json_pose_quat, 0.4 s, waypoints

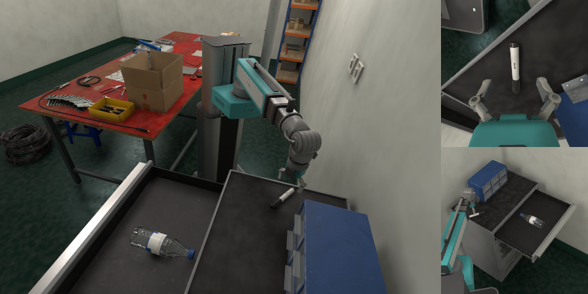R 583 -157 173, 0 0 -100, 98 22 0, 70. Camera 925 -670 774, -66 41 -63, 48 87 6
{"arm": {"position": [0.583, -0.157, 0.173], "rotation": [0.003, -0.625, -0.781, 0.000], "gripper": 0.070}}

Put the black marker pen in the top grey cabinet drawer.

{"arm": {"position": [0.583, -0.157, 0.161], "rotation": [0.004, -0.625, -0.780, -0.002]}}
